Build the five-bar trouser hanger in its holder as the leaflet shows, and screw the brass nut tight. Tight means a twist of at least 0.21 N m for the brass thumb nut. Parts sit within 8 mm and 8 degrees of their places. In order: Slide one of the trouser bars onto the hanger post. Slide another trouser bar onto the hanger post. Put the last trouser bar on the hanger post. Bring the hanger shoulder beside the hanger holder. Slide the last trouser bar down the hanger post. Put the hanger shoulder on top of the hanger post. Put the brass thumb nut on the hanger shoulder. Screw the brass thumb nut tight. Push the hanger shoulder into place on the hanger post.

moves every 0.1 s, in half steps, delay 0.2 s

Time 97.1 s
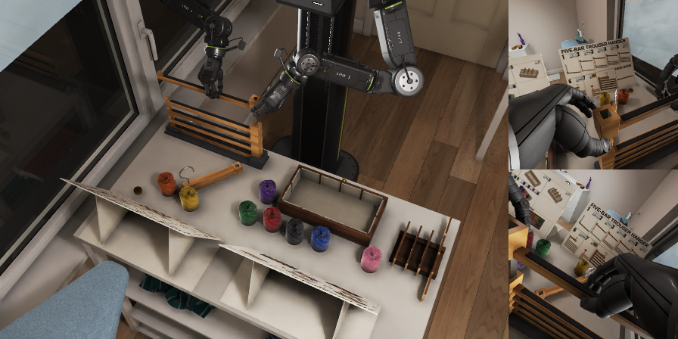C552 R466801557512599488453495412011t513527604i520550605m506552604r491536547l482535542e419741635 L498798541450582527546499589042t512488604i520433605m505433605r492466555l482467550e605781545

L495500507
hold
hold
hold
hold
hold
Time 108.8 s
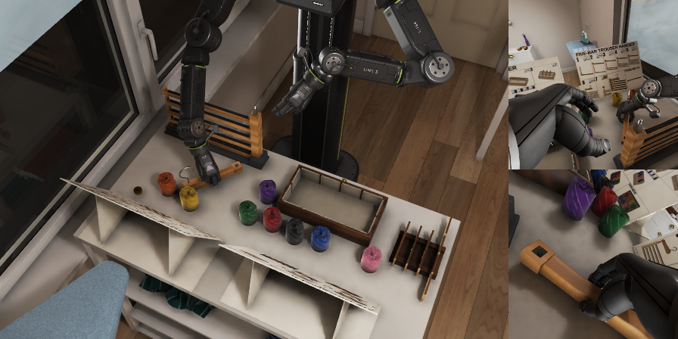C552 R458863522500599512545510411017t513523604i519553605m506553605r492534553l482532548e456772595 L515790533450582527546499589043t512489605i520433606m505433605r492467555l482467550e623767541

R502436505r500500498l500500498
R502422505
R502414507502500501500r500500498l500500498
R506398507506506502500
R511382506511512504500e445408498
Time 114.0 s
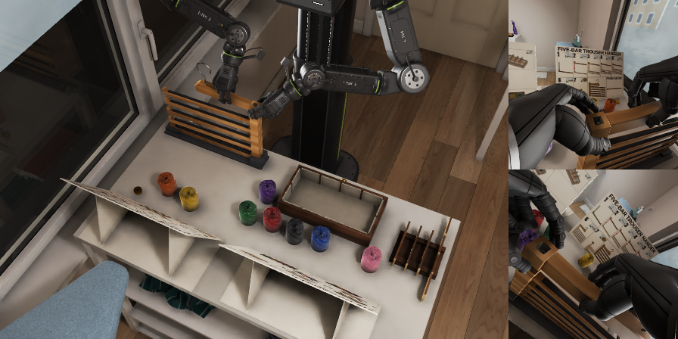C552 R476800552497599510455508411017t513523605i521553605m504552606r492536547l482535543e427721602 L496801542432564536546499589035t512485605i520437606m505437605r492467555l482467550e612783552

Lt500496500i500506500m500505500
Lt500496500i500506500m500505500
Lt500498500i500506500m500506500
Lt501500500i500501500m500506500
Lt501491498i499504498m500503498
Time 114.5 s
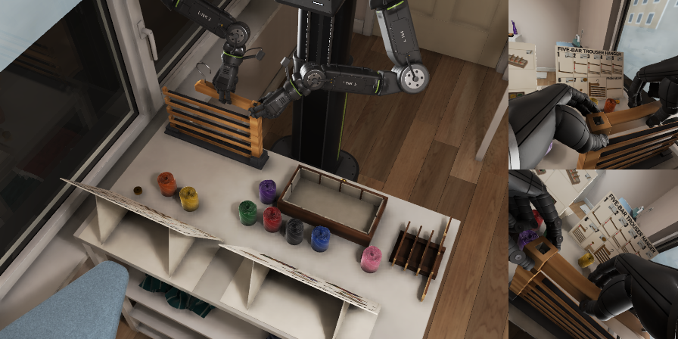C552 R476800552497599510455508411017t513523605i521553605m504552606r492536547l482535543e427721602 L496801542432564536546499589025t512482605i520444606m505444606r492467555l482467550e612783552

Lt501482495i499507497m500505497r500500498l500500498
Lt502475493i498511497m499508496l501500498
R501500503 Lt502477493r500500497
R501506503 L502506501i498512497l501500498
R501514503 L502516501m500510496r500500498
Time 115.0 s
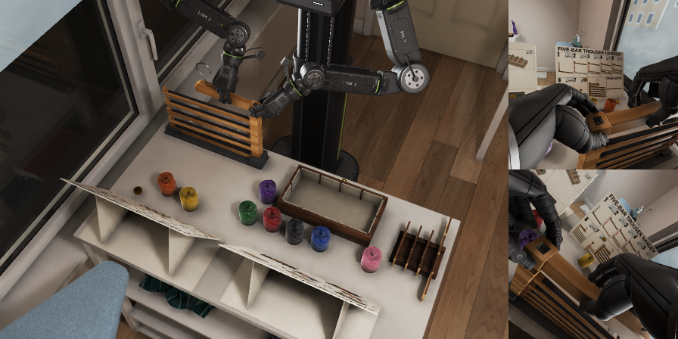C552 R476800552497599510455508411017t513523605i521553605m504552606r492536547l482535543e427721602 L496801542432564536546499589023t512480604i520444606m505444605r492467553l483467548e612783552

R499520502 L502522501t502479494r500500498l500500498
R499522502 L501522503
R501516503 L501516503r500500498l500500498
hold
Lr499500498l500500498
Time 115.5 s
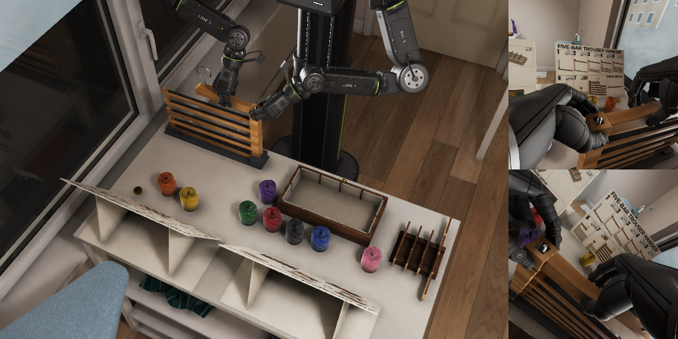C552 R476804552497599510455508411017t513523605i521553605m504552606r492536547l482535543e428724602 L496805542432564536546499589023t512480604i520444606m505444605r492467551l482467546e612784553

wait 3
Rt500521493i498491497m500487493 Lt501479493r500499499l500499499
R502498501
hold
hold
Rt500511497i499495499m500493497 Lt500489497i500506498m500505498
Rt501500500i501500500m500499500 Lt500500501i500501500m500501500
Rt500499500i500501500m500501500 Lt500501500i500499500m500499500
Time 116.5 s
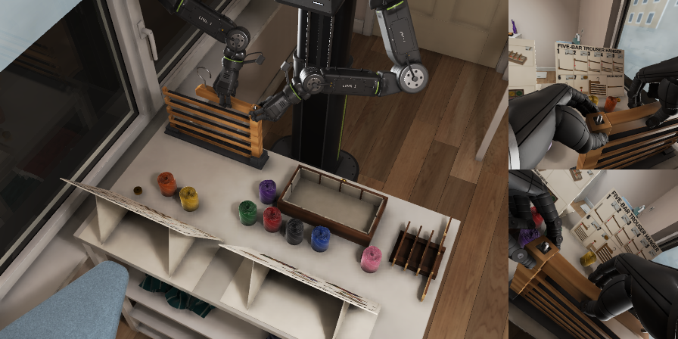C552 R476804552497599510455508411017t512523605i520553605m504552605r492536547l482535543e428725602 L496805542432564536546500589023t512480604i520444606m505444605r492466548l482466543e612784553

Rt500499500i500502500m500502500 Lt500501500i499498500m500498500
Rt500499500i500502500m500502500 Lt500501499i499497500m500497500
Rt500498500i500503500m500503500 Lt500502500i500497500m500497500
Rt500493500i500508500m500509500r500500502l500499503 Lt500507500i500491500m500492500r500500503l500500502
Ri500508500m501509500r500499503 Lt500506500m500492500l500501503
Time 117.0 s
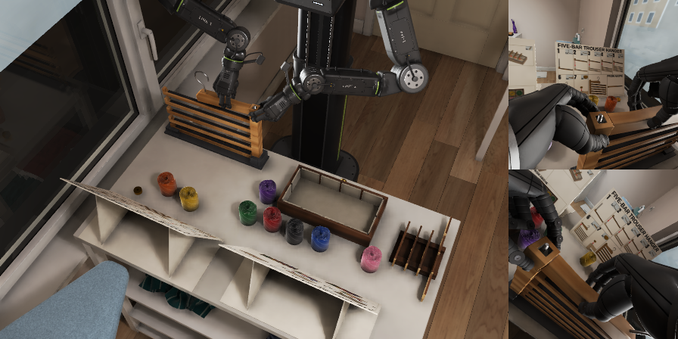C552 R476804552497599510456508411023t513520605i520556605m504555606r492536547l482535543e428724602 L496806542432564536546499589029t512483604i519441606m506441605r492466548l482466543e612784553

Rt500496500r500498506l500498505 Lr500500506l501502503
Rl500499502 Ll501501504
Rr500500503
Rr500500503l501500503 Lr500500502
Rr500500502l501500501 Ll500500501
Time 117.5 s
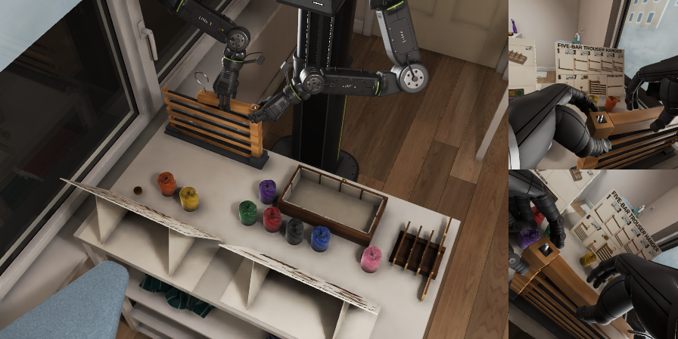C552 R476804552497599510455508411037t513514605i521564605m505564606r492534553l482533547e428724602 L496805542432564536546499589043t512489604i519433606m506433605r492466554l482467549e612784553

Rl500500501 Lr500500501l500500501
R499486502r500500501l500500501 L515494495l500500501
R499460502e498468506 L539484483l500500501
R489436494501498498500 L559468473497500492500e551452466
R470422478503498497500 L572450467490500481500
R463432473503498497500 L573434466485500471500
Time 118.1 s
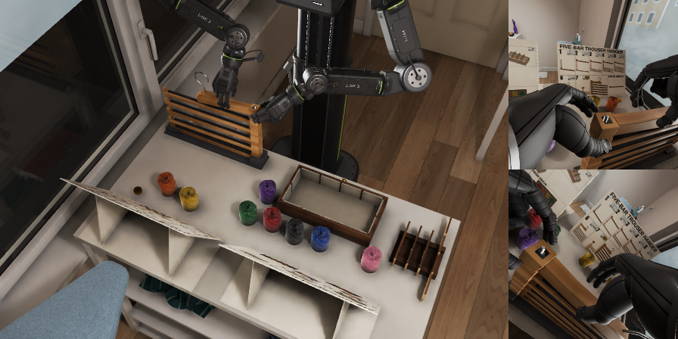C552 R475799552497599510456508411037t513514605i521564605m505564606r492534555l482533549e427720603 L501803540433565535546499589043t512489604i519433606m506433605r492466555l482467550e616781551

R471458480 L570426467482502463500
L556434476483502466500
R494494500 L535458487
hold
R501498503
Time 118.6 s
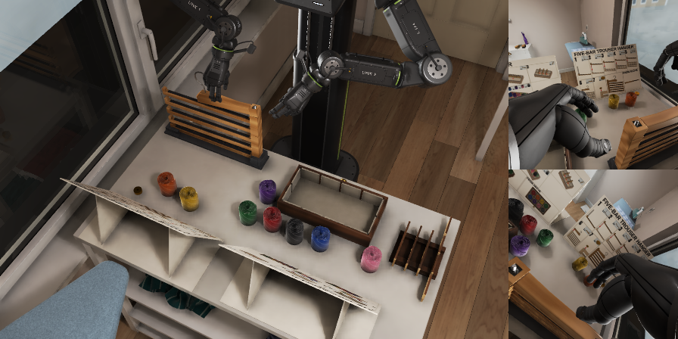C552 R470791548499599512457510410037t513514605i521564605m505564606r492534555l482533550e425714607 L514791533448581527546500589043t512489604i519433606m506433605r492466555l482467550e623768542

hold
hold
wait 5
Ri499502500m500499499
Rt500494500i498508501m499491495
Rt500485501i496517501m499481483
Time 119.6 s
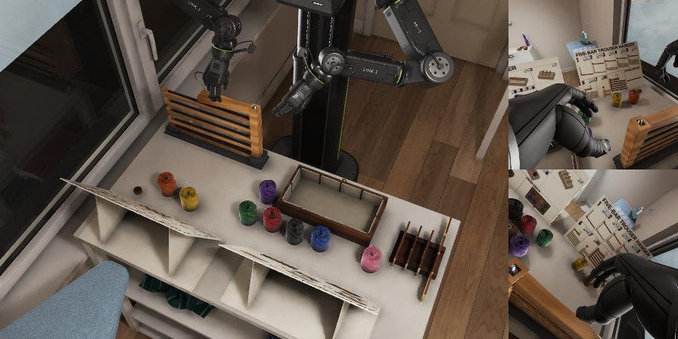C552 R470791548499599511457510410037t513514605i520564605m505564606r492534555l482533550e425714607 L515790533450582527546499589043t512489604i519433606m506433605r492466555l482467550e623767541

Rt500479499i494521499m500475468
Rt500481498i495517497m501483464
Ri496509497m501492475
hold
Rm500500496
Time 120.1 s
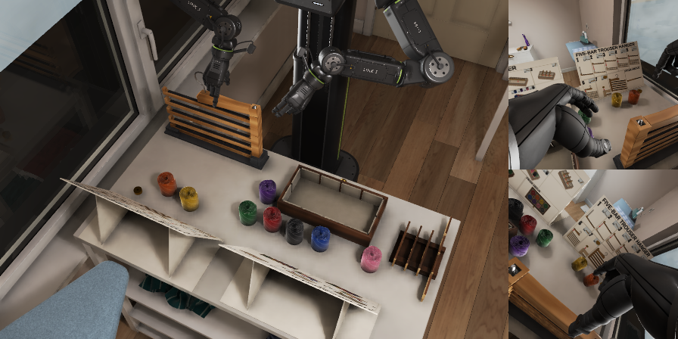C552 R470791548499599511457510410059t512491604i514588604m505537566r492534555l482533550e425714607 L515791533450582527546499589043t512489604i519433606m506433605r492466555l482467550e623767541

hold
R489500496t500508501i500491502
R456504475503500497500t500513501i500485502
R423510454t500515501i500484501
R400518441504500495500t500512500i500488500
R393526438t500512500i500489500e495510509
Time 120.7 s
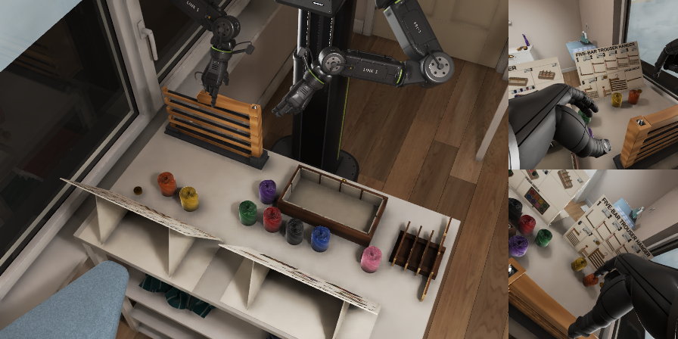C552 R466791546499599513457511411046t513499604i513578606m505537562r492534555l482533550e424715609 L515790533449582527546499589043t512489604i519433606m506433605r492466555l482467550e623767541

R389530439501500496500t500506500i500495500e497514503
R390532441t500501500i500499500e503514493
R389532443t500503500i500498500
R388532445496502500500t501506499i501492499r500500499
R388532447495502502500t500499500i500499500r499500500
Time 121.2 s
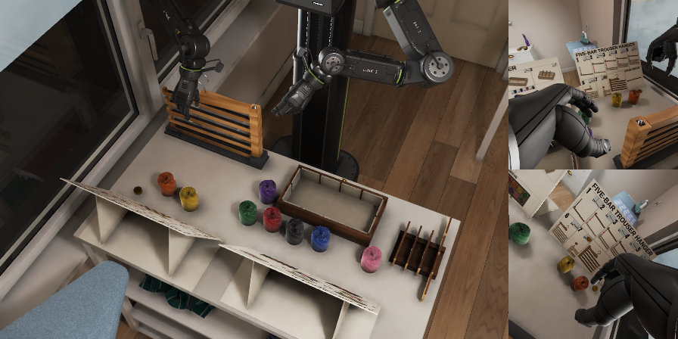C552 R441798532503599515457515411029t512511605i513567605m505537562r492534555l482533550e424718609 L515791533450582527546499589043t512489604i519433606m506433605r492466555l482467550e623768541

R386534451493502502500t500501500i500501500
R385534452490502503500i499503500
R385532454488502504500e518544468
R386530457485504505500
R388532462485504505500 L501500503
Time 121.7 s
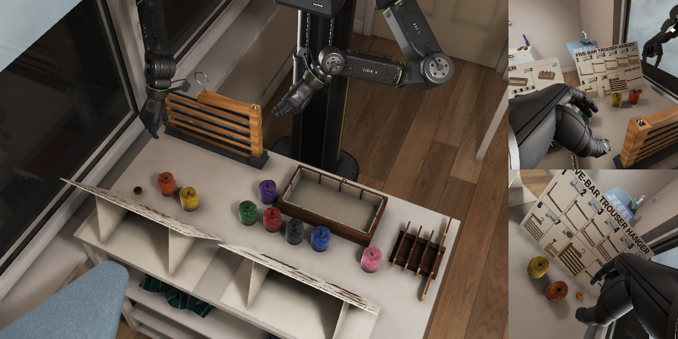C552 R419804521503599512456512411025t513513604i513565605m505537562r491534555l482533550e426726605 L515790533450582527546499589043t512489604i519433606m506433605r492466555l482467550e623768541

R399538468483504504500
R417538477483504504500
R447528488
hold
R495504502497500503500
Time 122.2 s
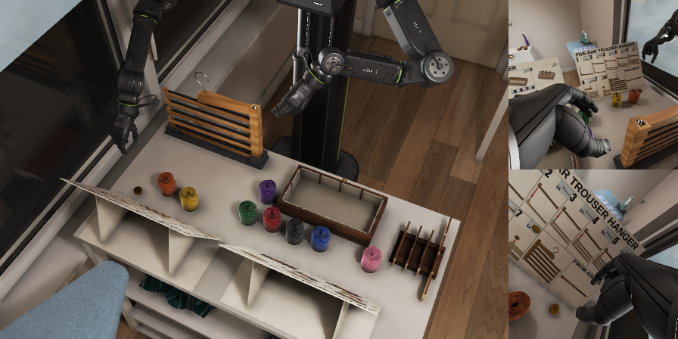C552 R398812514501600502454503411025t513514604i512565605m505537562r491534555l482533550e432738598 L515791533450582527546499589043t512489604i519433606m506433605r492466555l482467550e623767541

hold
hold
hold
hold
hold
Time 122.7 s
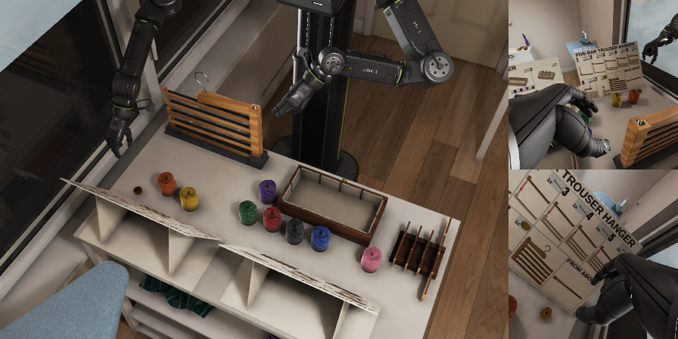C552 R396813513500600500454500411025t513514604i512565605m505537562r491534555l482533550e432739598 L515791533450582527546499589043t512489604i519433606m506433605r492466555l482467550e623767541

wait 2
L501500503
R503506503e501508496 L501506503e497510497
R503518503e501520496 L501520503e497522497
R503534503e501536496 L501534503e497536497
R503546503e503552497 L501548503e498548499
R503558503e506564496 L501560503e499556502
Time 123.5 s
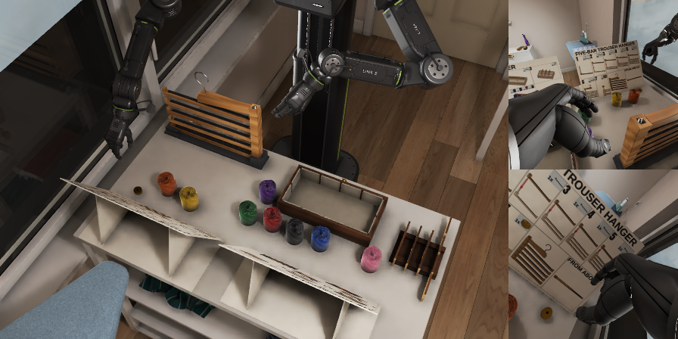C552 R396817513500600500454500411025t513514604i512565605m505537562r491534555l482533550e432742598 L515795533450582527546499589043t512489604i519433606m506433605r492466555l482467550e623770541

R503564503e508568495 L501564503e499560504
R503562503e508566495 L502564501e499558504
R503554503e506558496 L502554501e497554501
R503550503e503556497 L502552501e498552499
R503550503e503556497 L501552503e496552499
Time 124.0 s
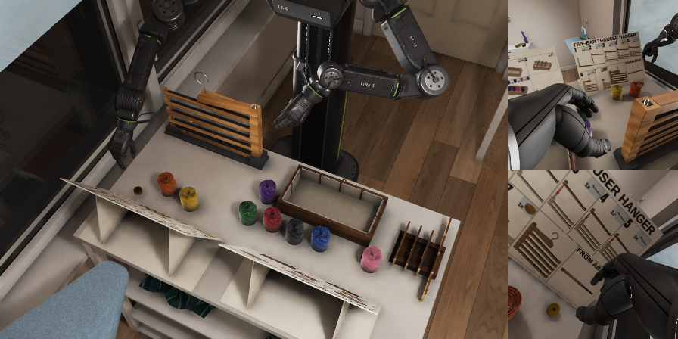C552 R396829514500600500454500411025t513514604i512565605m505537562r491534555l482533550e433755598 L515807533450582527546499589043t512489604i519433606m506433605r492466555l482467550e623782542

R503548503e503554497 L501550503e497552497
R503548503e503554497 L501550503e497552497
R503548503e503554497 L501548503e497552497
R501550503e503556497 L501552503e498554499
R501552503e503556497 L502552501e498554499
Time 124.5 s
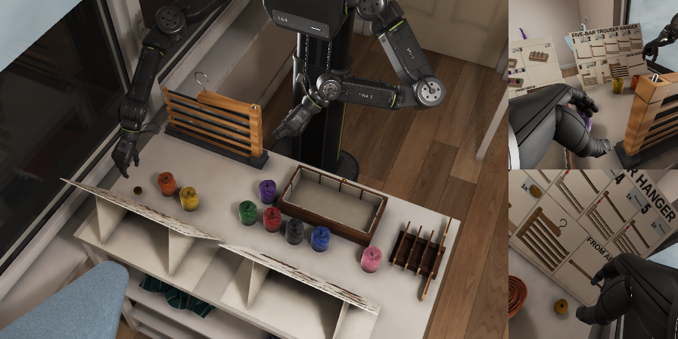C552 R396840514500600500454500411025t513514604i512565605m505537562r491534555l482533550e432766598 L515818533450582527546499589043t512489604i519433606m506433605r492466555l482467550e623793542

R503552503e503558497 L502554501e498556499
R503550503e503556497 L502552501e498554499
R503548503e503554499 L501548503e496552499
R503540503e500546500 L501540503e496550494
R503528503e498536499 L501528503e496538494
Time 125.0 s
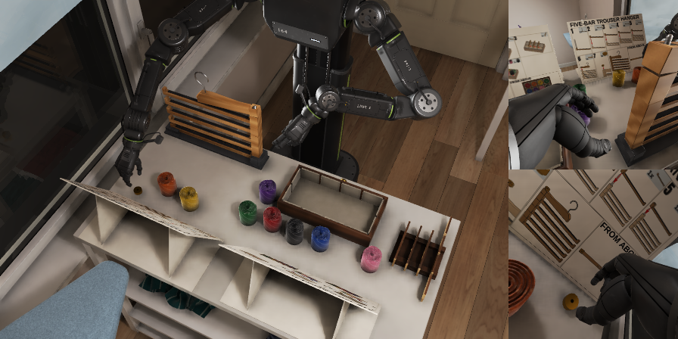C552 R396851514500600500454500411025t513514604i512565605m505537562r491534555l482533550e432777598 L515829533450582527546499589043t512489604i519433606m506433605r492466555l482467550e623804542

hold
hold
L501502503
hold
hold
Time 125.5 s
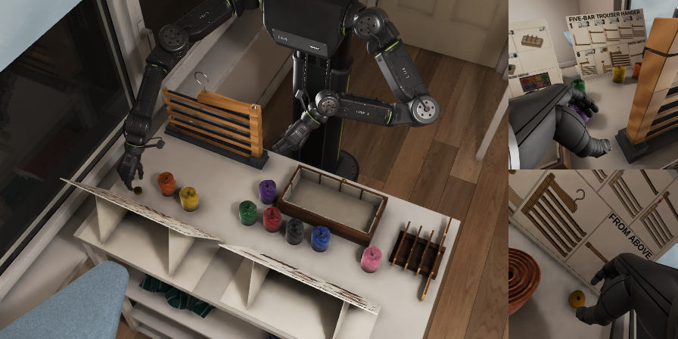C552 R396855514500600500454500411025t513514604i512565605m505537562r491534555l482533550e432781598 L515832533450582527546499589043t512489604i519433606m506433605r492466555l482467550e623809541

hold
R502510501
R502522501
R499530502
R501530503
R501528503
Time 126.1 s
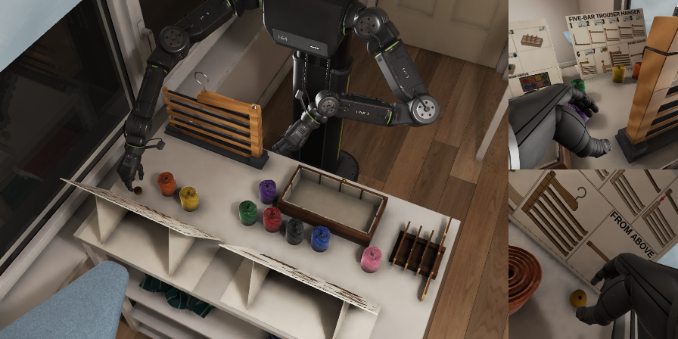C552 R396857513500600500454500411025t513514604i512565605m505537562r491534555l482533550e433784597 L515833533450582527546499589043t512489604i519433606m506433605r492466555l482467550e623809541

R503526503
R504524501
R503522503
hold
hold
